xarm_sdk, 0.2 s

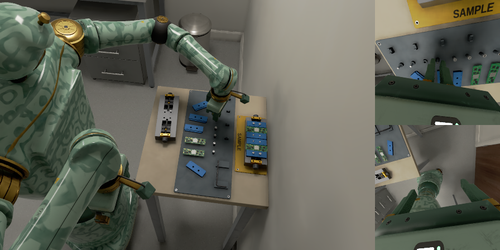R 348 -212 1155, 0 0 -100, 0 -100 0, 110. L 558 240 886, 0 0 -100, -37 -93 0, 12. Base. Camera 525 -419 1804, -6 55 -83, 99 13 1
right.set_servo_cartesian([348.1, -211.9, 1154.7, -180.0, 0.0, 0.0])
right.set_gripper_position(850)
left.set_servo_cartesian([558.0, 239.7, 886.0, -180.0, 0.2, -21.7])
left.set_gripper_position(96)
base.move(0.0, 0.0, 0.0)

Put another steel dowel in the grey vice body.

right.set_servo_cartesian([348.0, -212.2, 1154.8, -180.0, 0.0, 0.0])
left.set_servo_cartesian([558.4, 239.7, 879.5, -179.9, 0.1, -21.7])
base.move(-0.1, 0.0, 0.0)
